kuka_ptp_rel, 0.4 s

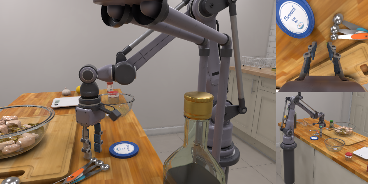R joints -41 13 128 0 90 37, 298 264 19, 0 1 -100, -8 100 1, 36. Camera -135 676 352, 53 -81 -25, -84 -54 0

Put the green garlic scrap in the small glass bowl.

PTP_REL {A1 -0.94, A2 0.22, A3 -0.06, A4 -0.01, A5 0.00, A6 0.94}
GRIP(36.0)
